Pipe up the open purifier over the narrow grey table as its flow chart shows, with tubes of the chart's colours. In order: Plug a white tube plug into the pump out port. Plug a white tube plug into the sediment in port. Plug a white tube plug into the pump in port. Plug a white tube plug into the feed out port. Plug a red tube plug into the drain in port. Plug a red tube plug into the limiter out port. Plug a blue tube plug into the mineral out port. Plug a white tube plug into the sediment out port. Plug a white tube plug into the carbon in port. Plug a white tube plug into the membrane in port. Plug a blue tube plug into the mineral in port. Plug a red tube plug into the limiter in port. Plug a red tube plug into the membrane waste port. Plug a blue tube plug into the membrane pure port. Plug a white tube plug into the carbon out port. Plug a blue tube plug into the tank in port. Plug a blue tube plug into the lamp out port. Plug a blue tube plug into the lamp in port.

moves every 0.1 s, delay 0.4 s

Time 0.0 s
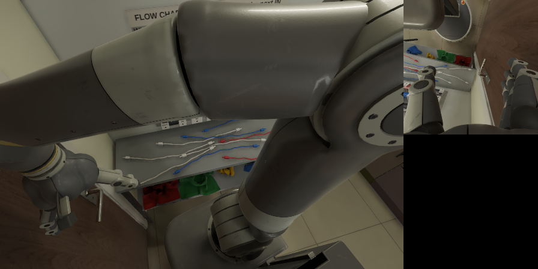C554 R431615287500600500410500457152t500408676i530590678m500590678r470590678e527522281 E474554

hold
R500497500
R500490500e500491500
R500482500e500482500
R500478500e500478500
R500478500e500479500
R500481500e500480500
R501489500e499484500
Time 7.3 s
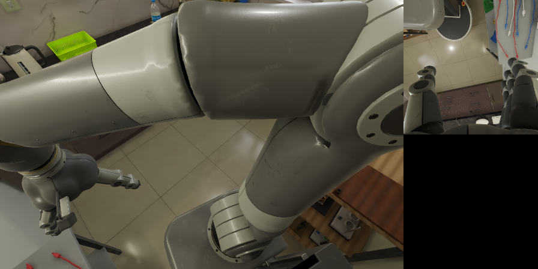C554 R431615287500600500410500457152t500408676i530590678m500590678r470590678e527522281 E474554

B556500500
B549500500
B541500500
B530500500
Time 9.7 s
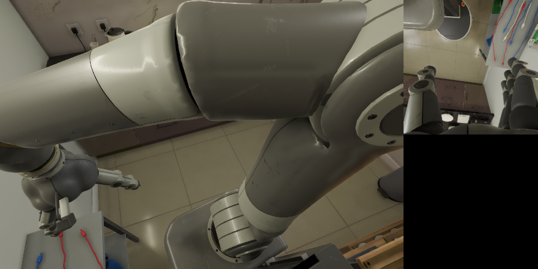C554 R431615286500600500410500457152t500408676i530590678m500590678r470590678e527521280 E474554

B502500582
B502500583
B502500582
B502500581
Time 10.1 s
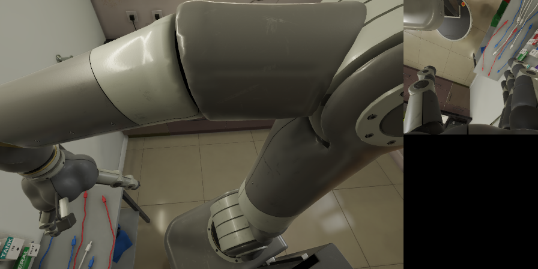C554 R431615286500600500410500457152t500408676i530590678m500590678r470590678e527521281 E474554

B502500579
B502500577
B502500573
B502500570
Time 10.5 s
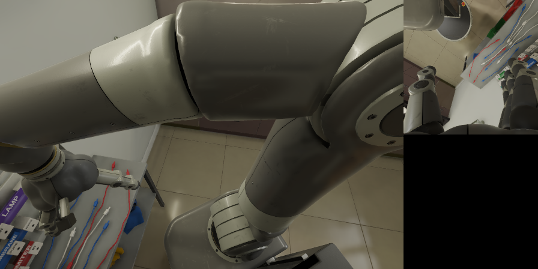C554 R431615286500600500410500457152t500408676i530590678m500590678r470590678e527521281 E474554

B502500567
B501500563
B501500557
B501500552
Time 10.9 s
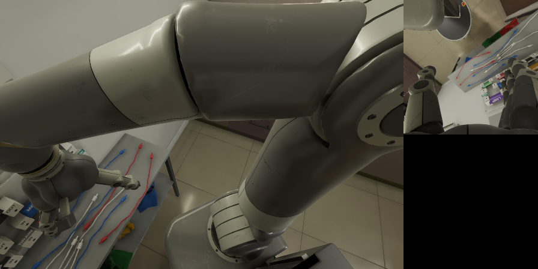C554 R431615286500600500410500457152t500408676i530590678m500590678r470590678e527521281 E474554

B501500547
B501500541
B501500535
R501500501 B501500529
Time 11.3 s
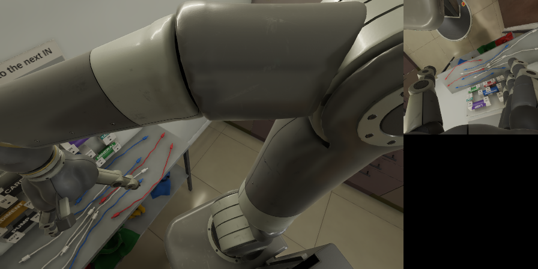C554 R431615287500600500410500457152t500408676i530590678m500590678r470590678e527521281 E474554

B501500522
R500499501 B500500515
R500499501 B500500508
hold
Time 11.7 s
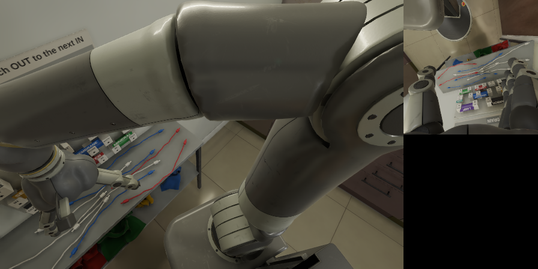C554 R431615287500600500410500457152t500408676i530590678m500590678r470590678e527521281 E474554

hold
hold
E513502
E540505
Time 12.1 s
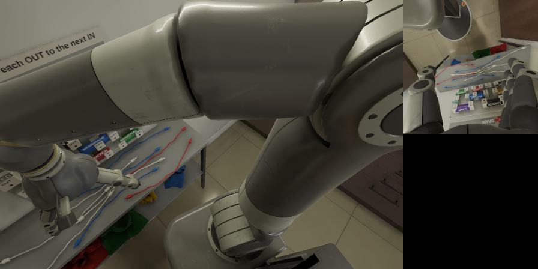C554 R431615287500600500410500457152t500408676i530590678m500590678r470590678e527522281 E474554

E575509
E605513
E623516
E625516
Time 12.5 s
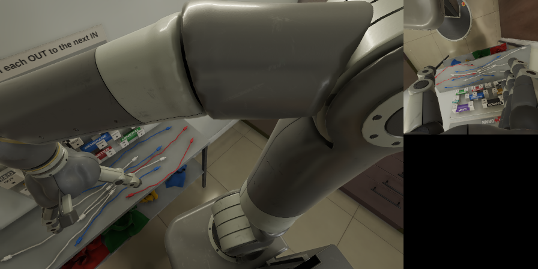C554 R433615289500600500408500460152t500408676i530590678m500590678r470590678e528521280 E476554

E610514
E581510
hold
hold
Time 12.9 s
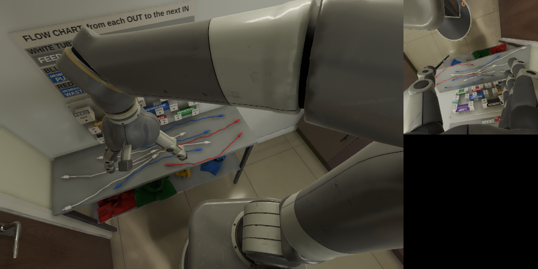C557 R464614311500600500400500503152t500408676i530590678m500590678r470590678e546520261 E502557

hold
hold
hold
hold
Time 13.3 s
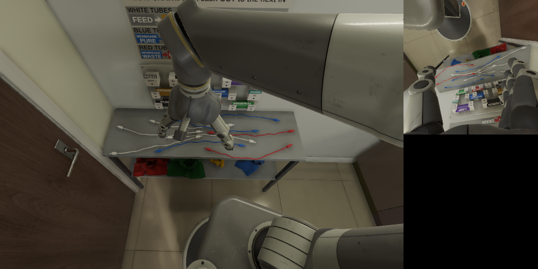C560 R492613317500600500407500537152t500408676i530590678m500590678r470590678e553520243 E521560

hold
Ri500501499r500501499
Ri500509496r500509496
Ri500517491r500517491
Ri500523487r500523487
Ri500519488r500519488
Ri500515489r500515489
Ri500510492r500510492
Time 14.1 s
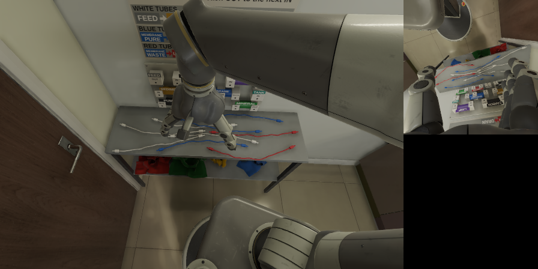C560 R493613317500600500407500538152t500408676i530592677m500590678r470592677e553520242 E522560

Ri500507495r500507495
Ri500503498r500503498
R497503500500499500500t500507500i500504497m500494500r500504497
R491510500501498499500t500512500m500488500
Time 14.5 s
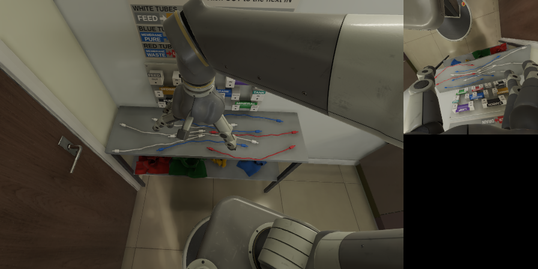C560 R493613317500600500407500538152t500407676i530615664m500590678r470615664e553520242 E522560

R484519500503496499500t500511500m500489500
R474529500504494499500t500510499m500490499
R468537499504494499500t500508499m500490499
R467541497504495500500t500507500m500489500
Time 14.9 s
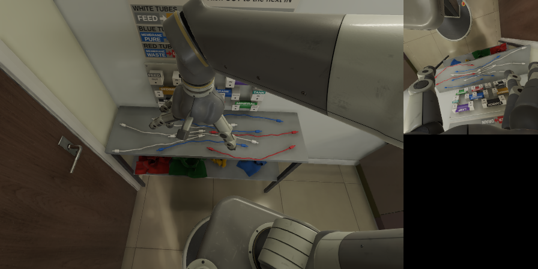C560 R492614317500600500407500537152t500409676i530622659m500589678r470622659e552520243 E522560

R469542495504496502500t500506500m500488500
R473542492503498503500t500507500m500488500
R474543490501500504500t500507500m500488500
R475544489500501505500t500508499m500488500
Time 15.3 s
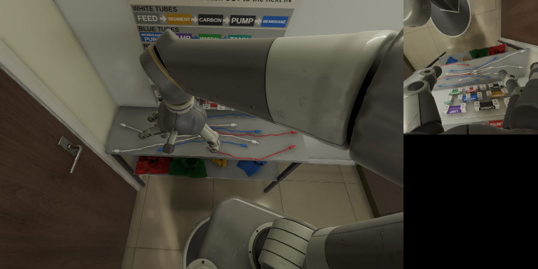C560 R484624317502600504405501531131t500421676i530625657m500575678r470625657e543519248 E522560

R477545488499503506500t500508499m500488500
R479545485498506507500t500509500m500488500
R481544483497508508500t500509500m500488500
R482543482495511509500t500510500m500488500e471510514
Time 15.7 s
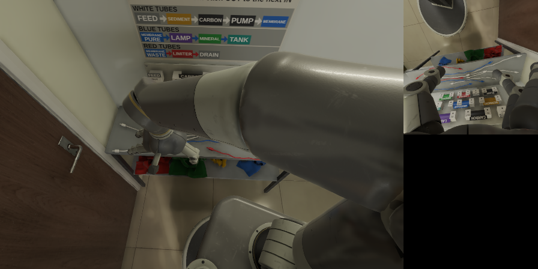C560 R469645314500600508404498527106t500430676i530625657m500559678r470625657e530520255 E522560

R483540483494514509500t500510500m500488500
R485535484494515509500t500510500m500488500
R488529486494515509500t500511500m500488500
R490524489494516508500t500512500m500488500
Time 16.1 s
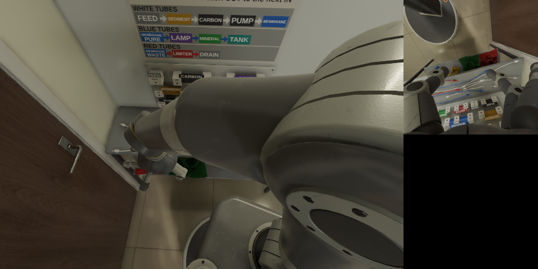C560 R459665308492600505407491535083t500439676i530625657m500545678r470625657e517523262 E522560

R490520491493516508500t500512500m500489500
R491518492493516508500t500512500m500495500
R492515494494515507500t500512500m500496500
R493511496494514506500t500512500
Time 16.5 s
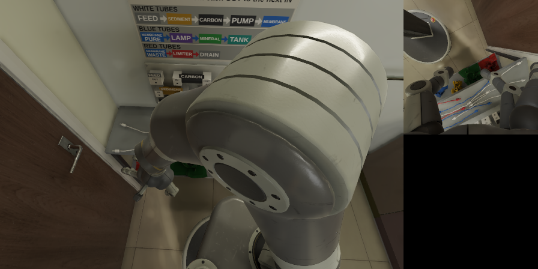C560 R452681300480598499419484556058t500450676i530625657m500531678r470625657e507529270 E522560

R494509498495513506500t500512500
R495508499495513506500t500501499m500497499
R495506501494514505500t500506498i500496503m500488496r500496503
R494506502494515505500t500505500i500500501m500501500r500500501
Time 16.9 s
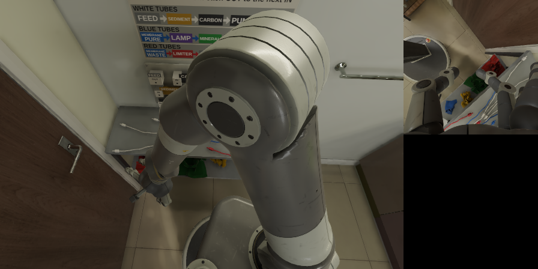C560 R448689297470595496436483575036t500463676i530625657m500522678r470625657e507534283 E522560

R493506502494516506500t500509498i500498502m500491497r500498502e530529544
R494505504494517506500t500501501i500502499m500506502r500502499e531531541
R495504506494517506500t500501500m500499500e529531537
R495503507494516506500t500500501m500507502e528531533
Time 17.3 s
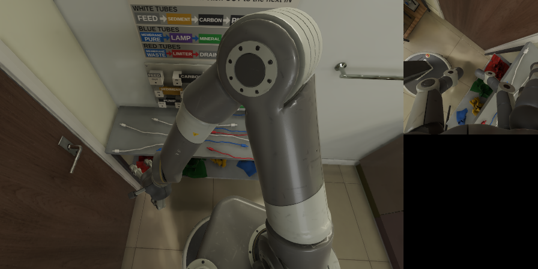C560 R445693296462592496455485588023t500471675i530624657m500518677r470624657e516541301 E522560

R495503508494516506500e526531528
R496503510495517505500m500504501e525532525
R498502511495517505500e524530521
R499501509496512504500e518522514
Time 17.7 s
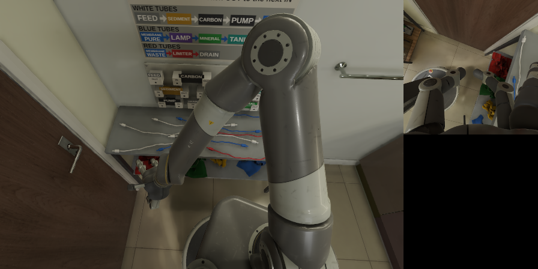C560 R442695298454589499480491597017t500476675i530625657m500516677r470625657e527553318 E522560

R499501504498505502500
hold
hold
hold
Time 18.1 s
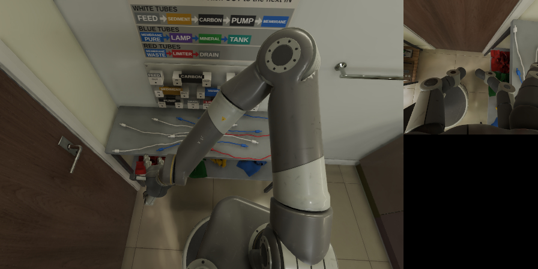C560 R440696303448585504506499600020t500477676i530625657m500520678r470625657e538566329 E522560

R501503504503502499500
R501507509506504499500
R501509514510506499500
R502508520514509499500
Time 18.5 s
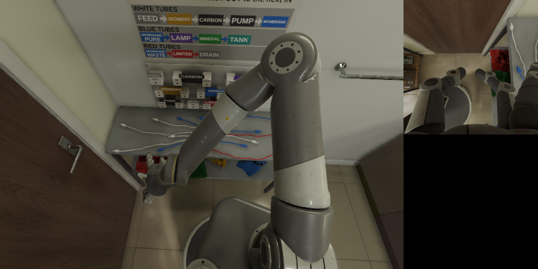C560 R440697304447584505510501599020t500477676i530625657m500520678r470625657e541569331 E522560

R501503523515511501500
R501498523514512503500
R502492523512513505500
R504488524510514507500e497512504
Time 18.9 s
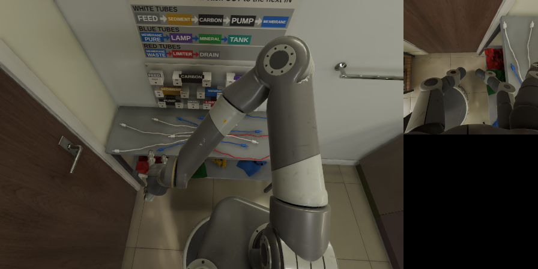C560 R440699308448584515516492598020t500477676i530625657m500520678r470625657e538572332 E522560

R506486524508515508500e501511504
R509486524507516508500e502509504
R511485525506516508500e504506503
R513485525504516508500e508504502
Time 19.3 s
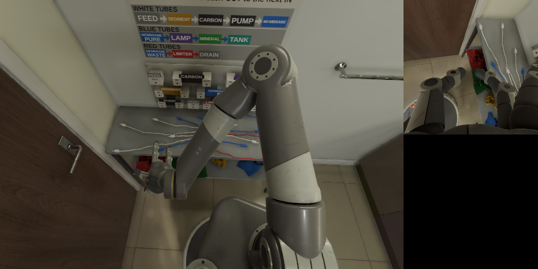C560 R441698319450577541534474590020t500477676i530625657m500520678r470625657e533578335 E522560

R517485524503516508500
R519486524502517508500
R521487524501517508500
R523489524501517508500e515501501
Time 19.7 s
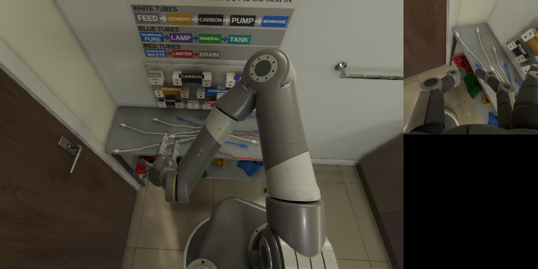C560 R444693329453567557554471579020t500477676i530625657m500520678r470625657e535581336 E522560

R526490524501517507500e516501501
R528492523500517507500e516499499
R528493521499517506500e515497498
R529493520499517506500e515496497
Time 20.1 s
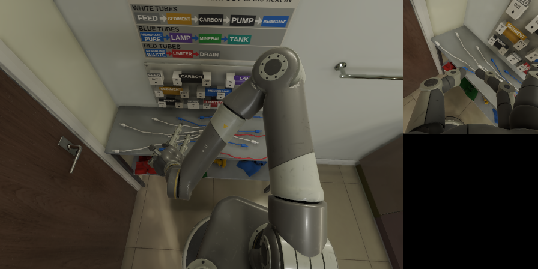C560 R453685341462559571578478559020t500477676i530625657m500520678r470625657e540581336 E522560

R531494520499518506500e516495497
R533496518498518506500e516494496
R533496516498517505500e516493495
R533497515498517505500e515493495
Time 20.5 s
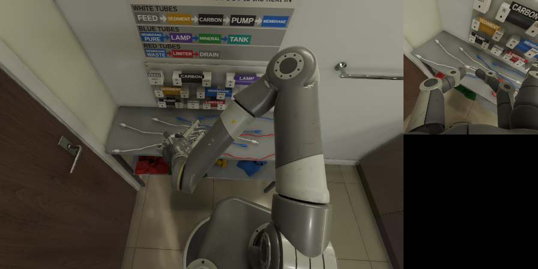C560 R466681351476556579592487537020t500477676i530625657m500520678r470625657e548580336 E522560

R533499514497518505500e515494495
R533499513497518505500e516494494
R534500511497517505500
R534500510497517505500
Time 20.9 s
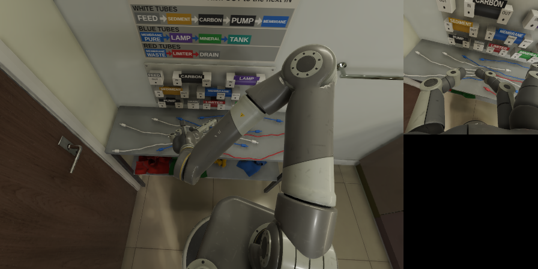C560 R480679360492557582599497511020t500477676i530625657m500520678r470625657e556578334 E522560

R533501509497517505500e515494493
R532502508496517505500e516496493
R532503506496517505500e516496493
R532503505496517505500e515496492
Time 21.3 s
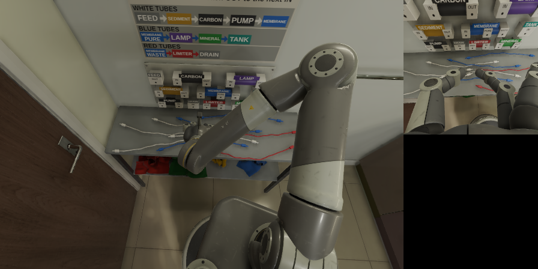C560 R496679365509561579599506484020t500477676i530625657m500520678r470625657e564575331 E522560

R531504504496517505500e516497492
R530505504496517505500e516498492
R529505503495517506500e517499492
R528506502495517506500e517499492
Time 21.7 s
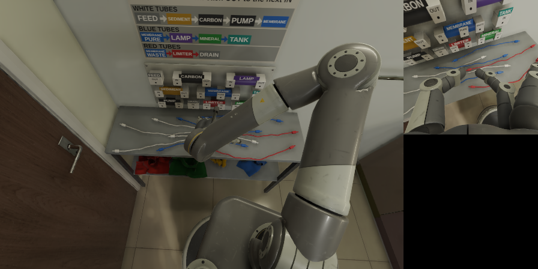C560 R511680368523567571590512459020t500477676i530625657m500520678r470625657e572573327 E522560

R528507502495516506500e517501492
R526507502495516506500e517503492
R525508503495516507500e519503491
R524509503495516507500e519506492
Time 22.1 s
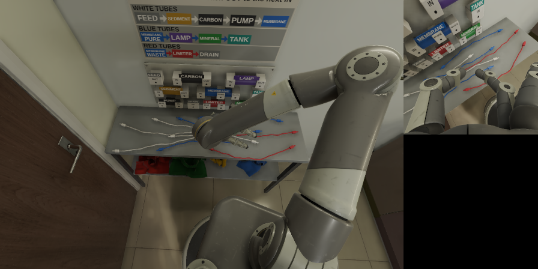C560 R525682370534574558575516436020t500477676i530625657m500520678r470625657e579572324 E522560

R524510503494515508500
R523511505494515508500
R523513507494515508500
R523516508494514509500e522518493
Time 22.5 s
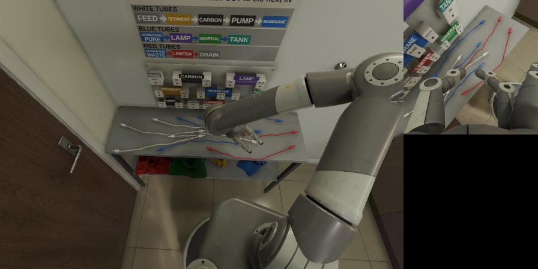C560 R536686370539581543555517418020t500477676i530625657m500520678r470625657e587573320 E522560

R524519510494513510500e525524492
R525523512493513511500e523527493
R527530514493512511500e521532495
R527535515493509510500e520538496
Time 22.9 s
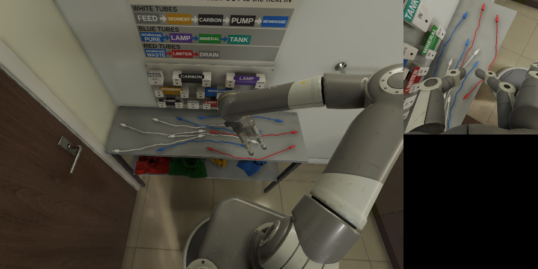C560 R547691372537589526531514406020t500477676i530625657m500520678r470625657e595577317 E522560

R523533512494505507500e514534498
R516526507496503505500e509527499
R509516504
R505509502499500501500
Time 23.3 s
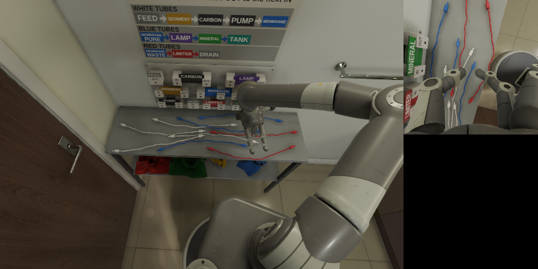C560 R558702377526596509510507401020t500477676i530625657m500520678r470625657e606589314 E522560

R502504501
hold
hold
hold
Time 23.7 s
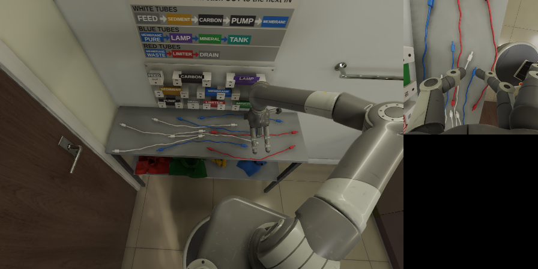C560 R565714381518598501504500400020t500477676i530625657m500520678r470625657e610601313 E522560

hold
R501501500500503502500
R502504500499507504500
R503510501497512506500
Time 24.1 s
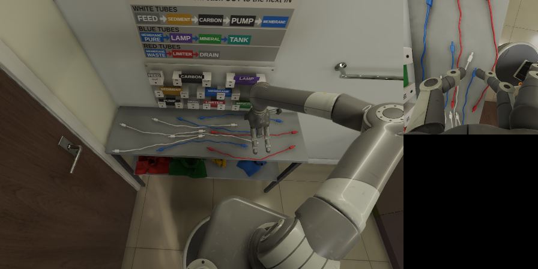C560 R566715381517598500504499400020t500477676i530625657m500520678r470625657e610602314 E522560

R503517503497515507500
R502526505499517507500e504524499
R502532506501517506500e504526498
R499531504503514504500e504523497
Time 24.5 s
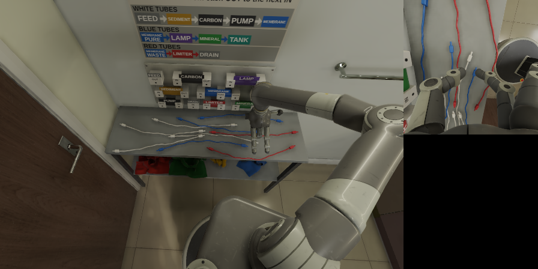C560 R566716381514599499499499400020t500477676i530625657m500520678r470625657e611603313 E522560

R495525501504509503500
R495516500504505502500
R498510499503503501500
hold
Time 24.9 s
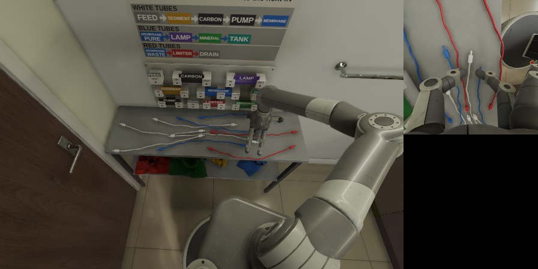C560 R567726383503600495474496403020t500477676i530625657m500520678r470625657e612611313 E522560

R500501500
hold
hold
R504511498500499500500
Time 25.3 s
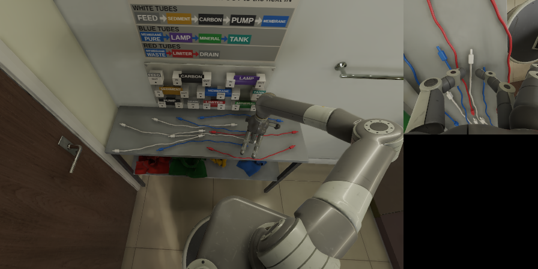C560 R565735383500600499465499407020t500477676i530625657m500520678r470625657e613617312 E522560

R508520497500497500500
R508521498e503516495
R504516499501499500500
R501511499
R500506499
